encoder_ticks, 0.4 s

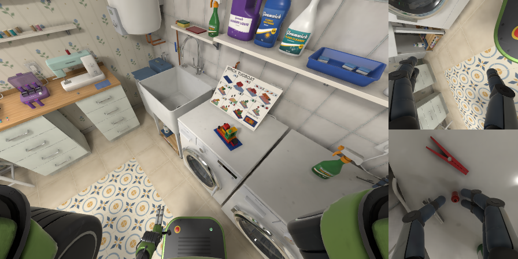R joints 76 53 36 23 -55 142, 291 -917 871, 0 0 -100, -70 71 0, 28, tips 0 -23 146, 12 22 147, -12 22 147. L joints -7 -34 73 -1 -33 8, 202 219 512, 72 0 -69, -69 0 -72, 126, tips 0 75 145, 12 -74 147, -12 -74 147. Torso joints 595. Base. Head 0 52. Camera 106 -3 1595, 62 0 -78, 0 -100 0
2912,2646,2461,2314,1423,3662,28,0,-23,146,12,22,147,-12,22,147,1969,1662,2883,2031,1667,2140,126,0,75,145,12,-74,147,-12,-74,147,595,0,0,2048,2049,2634

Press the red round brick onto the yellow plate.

2911,2643,2468,2312,1419,3664,22,0,-18,146,12,18,147,-12,17,147,1969,1661,2883,2031,1667,2140,126,0,75,145,12,-74,147,-12,-74,147,595,0,0,2048,2049,2634
